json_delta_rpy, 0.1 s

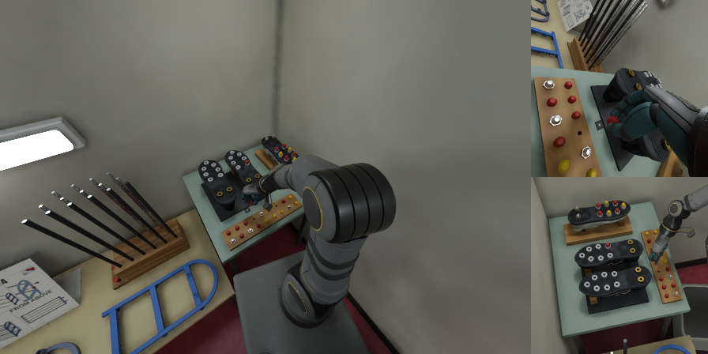R 398 63 905, 0 0 -100, 68 73 0, 11, tips 13 27 104, 20 50 105, 6 50 105. Base. Camera 13 134 1489, 63 -21 -75, -32 -95 0

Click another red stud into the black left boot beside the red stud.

{"arm": {"position": {"x": 20.6, "y": 1.2, "z": 10.3}, "rotation": {"roll": 0.0, "pitch": -0.1, "yaw": -0.7}, "grip": 0.00}}
